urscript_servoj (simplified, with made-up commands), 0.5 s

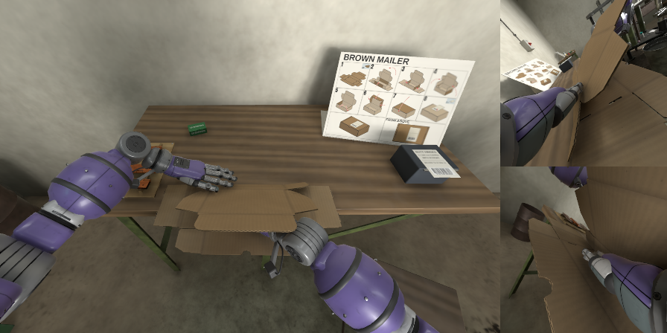R joints 30 25 -41 114 17 -46 6, 420 3 761, 21 18 -96, 72 64 27, 30, tips 55 104 74, 27 143 96, 4 154 101, -18 144 98. L joints 62 36 -36 78 91 -74 -71, 509 146 812, 1 -18 -98, -8 98 -18, 26, tips 51 -106 73, 26 -142 99, 4 -153 102, -18 -145 98. Torso joints 427. Base. Head 0 48. Camera 166 0 1307, 67 0 -74, 0 -100 0
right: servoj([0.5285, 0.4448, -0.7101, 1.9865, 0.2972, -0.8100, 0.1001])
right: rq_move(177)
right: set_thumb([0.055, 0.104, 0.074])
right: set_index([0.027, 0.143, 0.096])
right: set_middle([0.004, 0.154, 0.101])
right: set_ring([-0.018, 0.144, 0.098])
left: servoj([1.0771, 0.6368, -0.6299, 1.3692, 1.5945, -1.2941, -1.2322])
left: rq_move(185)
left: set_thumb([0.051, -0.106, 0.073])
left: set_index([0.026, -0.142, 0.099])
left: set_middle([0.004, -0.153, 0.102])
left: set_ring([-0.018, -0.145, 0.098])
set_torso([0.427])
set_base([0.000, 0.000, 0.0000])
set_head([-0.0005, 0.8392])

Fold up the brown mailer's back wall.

right: servoj([0.5488, 0.4396, -0.7219, 1.9662, 0.3156, -0.8688, 0.1003])
right: rq_move(216)
right: set_index([0.027, 0.142, 0.098])
right: set_middle([0.005, 0.139, 0.116])
right: set_ring([-0.017, 0.138, 0.104])
left: servoj([1.0752, 0.6374, -0.6339, 1.3756, 1.5850, -1.2909, -1.2406])
left: rq_move(167)
left: set_thumb([0.063, -0.099, 0.076])
left: set_index([0.027, -0.144, 0.096])
set_base([0.000, 0.000, 0.0001])
set_head([0.0000, 0.8367])
